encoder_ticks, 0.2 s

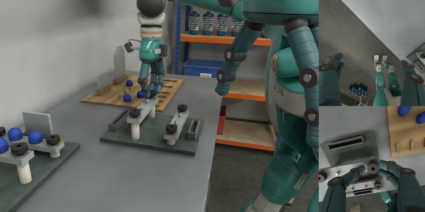R joints 107 74 -88 112 100 -79 -162, 451 -226 947, 0 -1 -100, -76 -65 1, 30, tips 0 -24 145, 12 23 146, -12 23 146. L joints 133 69 -107 92 -61 84 -47, 508 232 1076, 0 0 -100, 0 -100 0, 126, tips 0 75 145, 12 -74 147, -12 -74 147. Torso joints 450. Base. Camera 736 435 1180, -40 -84 -36, -91 42 2
3263,2893,1047,3324,3189,1152,209,30,0,-24,145,12,23,146,-12,23,146,3567,2835,836,3094,1356,3004,1513,126,0,75,145,12,-74,147,-12,-74,147,450,0,0,2048

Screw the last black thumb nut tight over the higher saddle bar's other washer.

3263,2893,1047,3324,3189,1152,210,21,0,-19,145,12,19,146,-12,18,146,3566,2835,836,3094,1356,3004,1514,126,0,75,145,12,-74,147,-12,-74,147,450,0,0,2048
